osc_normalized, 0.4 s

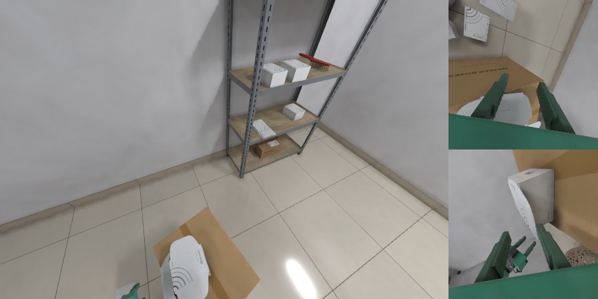R 228 82 646, 69 68 -25, -25 -10 -96, 50. L 262 352 617, 40 28 -87, 80 37 48, 56. Base. Head 0 47. Camera 280 0 1477, 68 0 -73, 0 -100 0

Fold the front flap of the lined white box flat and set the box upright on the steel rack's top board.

[0.180, -0.084, 0.075, -0.116, 0.403, 0.117, -0.05, 0.031, -0.070, -0.012, -0.031, -0.014, -0.014, -0.07, 0.000, 0.000, 0.000, 0.000, 0.000]
